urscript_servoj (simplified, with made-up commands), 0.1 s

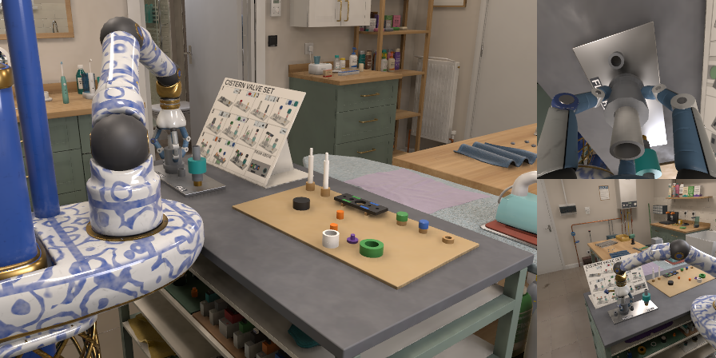R joints -70 53 -24 69 21 63 90, 382 487 64, 0 0 -100, 70 -71 0, 47, tips 0 -32 146, 27 16 146, -26 17 146. Torso joints 585. Base. Camera -250 -947 503, 54 78 -32, 82 -57 0
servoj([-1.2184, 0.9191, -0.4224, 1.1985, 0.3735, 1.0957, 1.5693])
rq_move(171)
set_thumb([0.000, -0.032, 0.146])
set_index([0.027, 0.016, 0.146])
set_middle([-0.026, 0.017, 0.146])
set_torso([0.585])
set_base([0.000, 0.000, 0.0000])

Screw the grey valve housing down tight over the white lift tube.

servoj([-1.2396, 0.9280, -0.4627, 1.1977, 0.4187, 1.1040, 1.7729])
rq_move(197)
set_thumb([0.000, -0.012, 0.138])
set_index([0.000, 0.000, 0.132])
set_middle([-0.001, 0.000, 0.132])
set_base([0.000, 0.000, 0.0001])
